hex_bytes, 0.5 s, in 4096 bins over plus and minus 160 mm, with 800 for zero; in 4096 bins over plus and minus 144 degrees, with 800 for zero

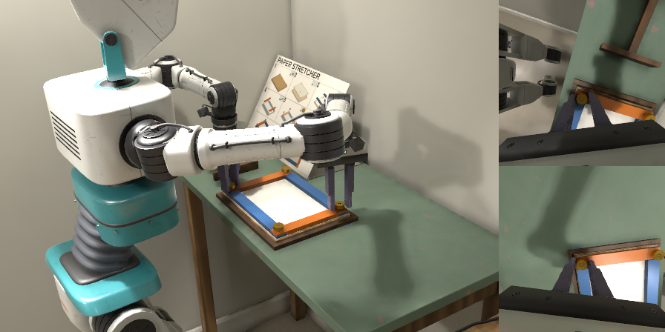R 179 723 1272, 0 100 0, -98 0 -21, 33. L -102 723 1418, 0 100 0, 59 0 81, 33. Base. Camera 771, -3 43 90, 100 7 0

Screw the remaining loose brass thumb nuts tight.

8028048018008004F0BD48008008008028004F0BD5800800800
